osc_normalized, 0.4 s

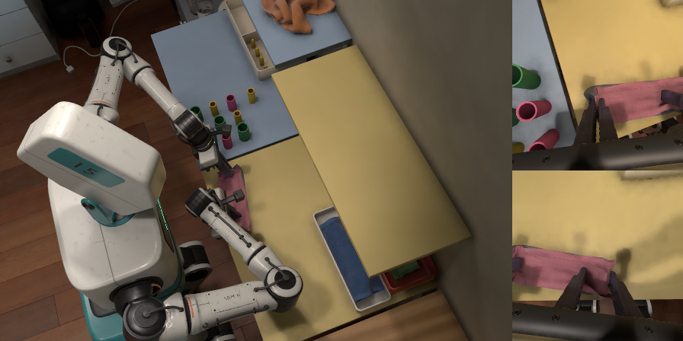R 313 42 18, 29 6 -95, -17 -98 -11, 45. L 345 214 23, 25 -17 -95, -17 -98 13, 6. Base. Camera 267 -599 1515, 9 46 -88, 93 -35 -9

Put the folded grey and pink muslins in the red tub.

[0.002, 0.016, 0.003, 0.027, -0.004, 0.002, 0.52, 0.000, 0.000, 0.000, 0.000, 0.000, 0.000, 1.00, 0.000, 0.000, 0.000]
